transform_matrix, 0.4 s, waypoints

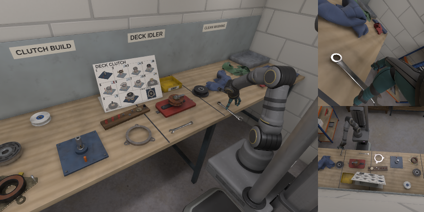R 385 -240 46, 0 1 -100, -2 -100 -1, 81, tips 13 -10 103, 17 88 104, 4 89 105. Base. Camera -125 702 735, 65 -45 -61, -54 -84 5
matrix: 1.000 -0.016 0.002 0.385 -0.016 -1.000 0.007 -0.240 0.002 -0.007 -1.000 0.046; gripper: 0.081; thumb: 0.013 -0.010 0.103; index: 0.017 0.088 0.104; middle: 0.004 0.089 0.105
base: 0.000 0.000 0.000

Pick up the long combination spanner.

matrix: 1.000 -0.015 0.006 0.373 -0.016 -0.983 0.185 -0.248 0.003 -0.185 -0.983 0.052; gripper: 0.056; thumb: 0.012 0.007 0.104; index: 0.017 0.076 0.105; middle: 0.004 0.073 0.105
